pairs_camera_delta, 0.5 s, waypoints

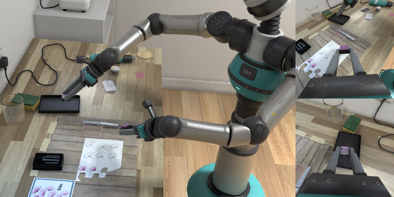R -322 -13 1625, -75 62 22, -23 -56 80, 32. L -72 110 1429, -61 11 79, 72 -34 61, 32. Camera 983, 8 -82 -56

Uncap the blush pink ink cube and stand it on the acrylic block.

R: position x=-13 y=+5 z=+5 rotation rx=-0.1 ry=-0.1 rz=+0.0 grip=-32 | L: position x=+0 y=+0 z=+0 rotation rx=+0.0 ry=-0.1 rz=+0.0 grip=-32
